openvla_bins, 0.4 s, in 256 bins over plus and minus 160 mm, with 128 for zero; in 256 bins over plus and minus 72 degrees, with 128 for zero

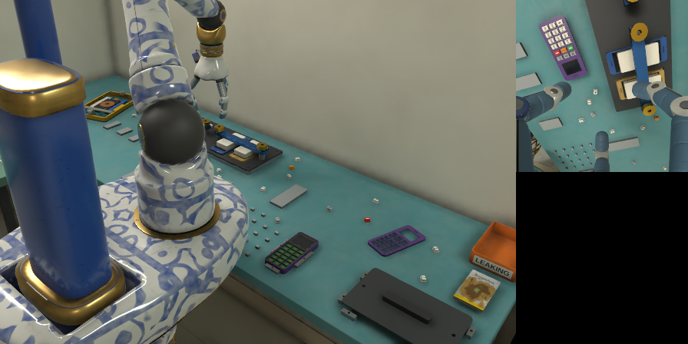R -123 -177 1361, -3 86 52, 100 -1 6, 79, tips 0 -48 146, 41 24 146, -41 24 146. Base. Camera 1516, 2 -86 -51

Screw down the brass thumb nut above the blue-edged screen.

124 154 84 129 115 121 143 128 128 128 128 128 128 128 128 128 128 128 128
